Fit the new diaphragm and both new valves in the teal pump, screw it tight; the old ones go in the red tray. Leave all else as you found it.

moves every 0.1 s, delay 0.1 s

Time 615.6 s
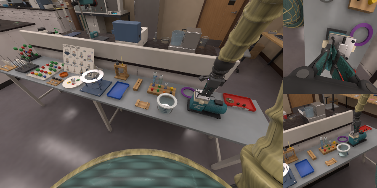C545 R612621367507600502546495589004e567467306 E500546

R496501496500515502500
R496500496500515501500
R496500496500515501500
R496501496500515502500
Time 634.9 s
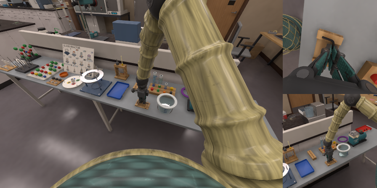C545 R507665386502600499532500595004e522501333 E500546

hold
hold
hold
hold
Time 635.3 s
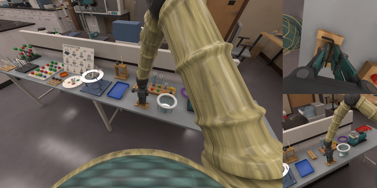C545 R507665386502600499532500595018e522501333 E500546

hold
R500493499501500501500
R500485499501499501540
R500474499501499501540
R500466500500500500540
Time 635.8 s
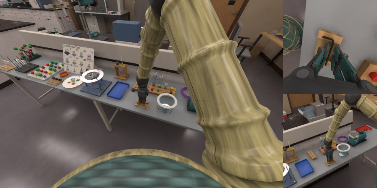C545 R507660386501600500532500595028e524496330 E500546

R500458500500501500540
R500455500500500500540e511471477
R500456500500500500540
R500460500499500500500
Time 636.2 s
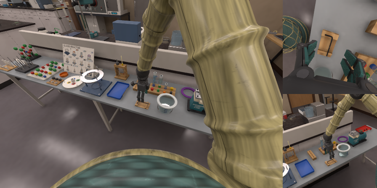C545 R507645386501600501532499595096e526486322 E500546

R499467500
R499473500
R500481500
R500487501
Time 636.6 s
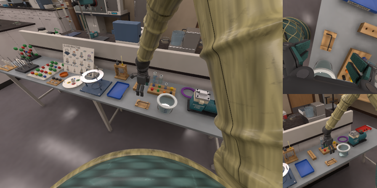C545 R507630386501600500532500595112e528478314 E500546

R500494500
R500498500
hold
hold
